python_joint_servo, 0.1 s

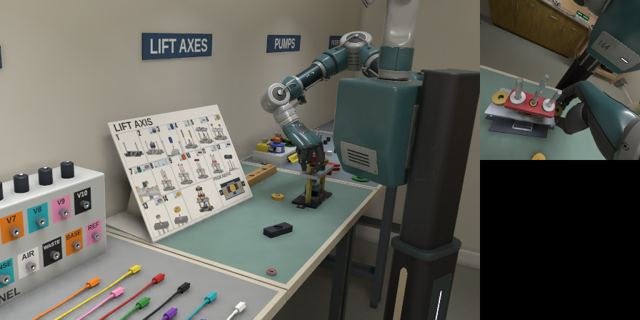R joints 112 15 -117 112 -42 84 71, 309 -18 118, 2 -17 -98, -98 -19 1, 15, tips 9 34 123, 25 64 126, 6 63 124, -10 43 56, -22 41 51. Torso joints 688. Base. Camera -642 932 504, 78 -57 -27, -58 -81 5
arm.servo_j([1.949, 0.263, -2.038, 1.946, -0.734, 1.470, 1.237])
arm.gripper.move(0.015)
arm.move_thumb(0.009, 0.034, 0.123)
arm.move_index(0.025, 0.064, 0.126)
arm.move_middle(0.006, 0.063, 0.124)
arm.move_ring(-0.010, 0.043, 0.056)
arm.move_little(-0.022, 0.041, 0.051)
torso.move(0.688)
base.move(0.000, 0.000, 0.000)

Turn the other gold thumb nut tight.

arm.servo_j([1.951, 0.273, -2.040, 1.947, -0.723, 1.458, 1.259])
arm.gripper.move(0.000)
arm.move_thumb(0.023, 0.059, 0.112)
arm.move_index(0.021, 0.049, 0.120)
arm.move_middle(0.005, 0.052, 0.120)
arm.move_little(-0.021, 0.041, 0.051)
